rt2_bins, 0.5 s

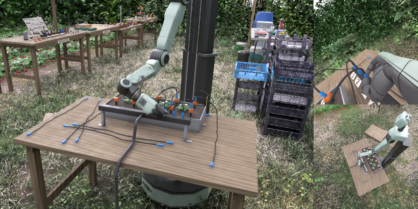R 400 357 913, -82 19 -55, 27 96 -7, 0, tips 22 43 128, 25 66 130, 8 54 76, -14 52 67. Base. Camera 1191 1452 1507, -51 -77 -38, -84 54 3

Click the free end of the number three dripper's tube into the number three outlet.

0 128 128 124 128 128 128 254 128 128 128 128 128 128 128 128 128 128 128 128 128 128 128
